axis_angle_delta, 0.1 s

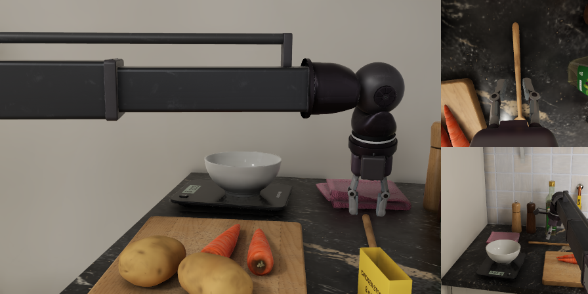R 905 -457 53, 18 18 -97, 70 -71 0, 28. Camera 273 -984 297, 55 82 -18, 83 -56 0

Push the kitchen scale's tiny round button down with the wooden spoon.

position: 0.0 0.0 -1.7; rotation: 0.69 -0.73 0.01 0.5
